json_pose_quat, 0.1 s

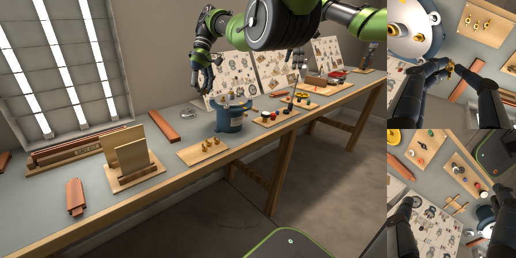R 463 -335 242, 0 0 -100, -74 67 0, 126, tips 0 -80 142, 12 79 144, -12 79 144. L 518 129 195, 2 -9 -100, -24 97 -9, 7, tips 0 13 144, 12 -12 147, -12 -11 146. Base. Camera -44 535 428, 73 -46 -50, -55 -83 -4
{"right": {"position": [0.463, -0.335, 0.242], "rotation": [0.001, 0.407, -0.913, 0.000], "gripper": 0.126, "thumb": [0.000, -0.080, 0.142], "index": [0.012, 0.079, 0.144], "middle": [-0.012, 0.079, 0.144]}, "left": {"position": [0.518, 0.129, 0.195], "rotation": [0.004, -0.122, 0.992, -0.045], "gripper": 0.007, "thumb": [0.000, 0.013, 0.144], "index": [0.012, -0.012, 0.147], "middle": [-0.012, -0.011, 0.146]}, "base": [0.000, 0.000, 0.000]}

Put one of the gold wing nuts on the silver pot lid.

{"left": {"position": [0.545, 0.064, 0.196], "rotation": [0.006, -0.126, 0.991, -0.046], "gripper": 0.000, "thumb": [0.000, 0.002, 0.140], "index": [0.012, -0.002, 0.143], "middle": [-0.012, -0.003, 0.142]}}
